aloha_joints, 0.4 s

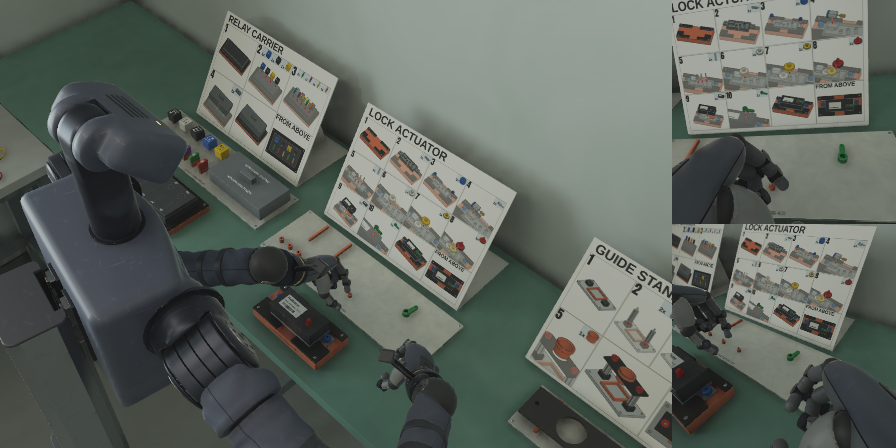R joints 23 69 -52 110 101 -34 -3, 410 -197 123, -27 52 -81, 88 47 0, 15, tips 17 26 106, 17 68 108, 6 43 74, -10 40 66, -22 39 59. L joints 6 11 -47 117 -21 -83 88, 447 8 102, 24 -40 -89, -86 -52 0, 19, tips 15 -24 124, 15 -72 125, 7 -43 74, -10 -40 66, -22 -39 59. Torso joints 846. Camera -113 -804 1388, 38 56 -73, 82 -57 -1
[0.113, 0.184, -0.822, 2.043, -0.366, -1.445, 1.529, 0.20, 0.015, -0.024, 0.124, 0.015, -0.072, 0.125, 0.007, -0.043, 0.074, -0.010, -0.040, 0.066, -0.022, -0.039, 0.059, 0.407, 1.197, -0.901, 1.928, 1.764, -0.591, -0.058, 0.15, 0.017, 0.026, 0.106, 0.017, 0.068, 0.108, 0.006, 0.043, 0.074, -0.010, 0.040, 0.066, -0.022, 0.039, 0.059, 0.846]

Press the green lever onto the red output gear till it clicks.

[0.315, -0.051, -0.848, 1.675, -0.504, -1.562, 1.789, 0.15, 0.015, -0.027, 0.124, 0.015, -0.067, 0.125, 0.007, -0.044, 0.074, -0.010, -0.040, 0.066, -0.021, -0.039, 0.059, 0.390, 1.213, -0.875, 1.900, 1.854, -0.627, -0.164, 0.15, 0.018, 0.025, 0.106, 0.017, 0.068, 0.107, 0.006, 0.044, 0.074, -0.010, 0.040, 0.066, -0.021, 0.039, 0.059, 0.846]
